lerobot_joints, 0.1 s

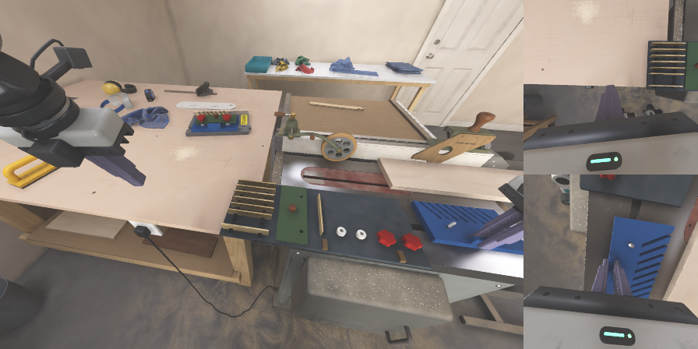R joints 66 94 -70 97 91 -86 -77, 351 -554 952, 1 0 -100, 99 -16 1, 13. L joints 97 64 -69 127 93 -102 63, 408 260 1114, 31 0 -95, 0 -100 0, 0. Torso joints 399. Base. Head 0 44. Camera 152 -1 1372, 72 0 -69, 0 -100 0
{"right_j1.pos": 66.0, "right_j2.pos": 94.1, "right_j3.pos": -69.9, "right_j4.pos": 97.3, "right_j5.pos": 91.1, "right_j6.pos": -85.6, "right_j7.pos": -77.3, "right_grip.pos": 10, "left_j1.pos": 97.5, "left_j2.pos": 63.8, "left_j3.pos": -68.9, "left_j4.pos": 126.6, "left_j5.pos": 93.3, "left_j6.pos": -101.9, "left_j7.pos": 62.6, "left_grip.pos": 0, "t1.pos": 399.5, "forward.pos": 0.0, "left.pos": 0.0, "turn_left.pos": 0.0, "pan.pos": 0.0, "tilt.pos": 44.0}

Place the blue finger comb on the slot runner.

{"right_j1.pos": 65.8, "right_j2.pos": 94.1, "right_j3.pos": -70.0, "right_j4.pos": 97.4, "right_j5.pos": 91.0, "right_j6.pos": -85.4, "right_j7.pos": -77.2, "right_grip.pos": 23, "left_j1.pos": 97.5, "left_j2.pos": 63.8, "left_j3.pos": -68.9, "left_j4.pos": 126.6, "left_j5.pos": 93.3, "left_j6.pos": -101.9, "left_j7.pos": 62.5, "left_grip.pos": 0, "t1.pos": 399.5, "forward.pos": -0.1, "left.pos": 0.0, "turn_left.pos": 0.0, "pan.pos": 0.1, "tilt.pos": 43.9}
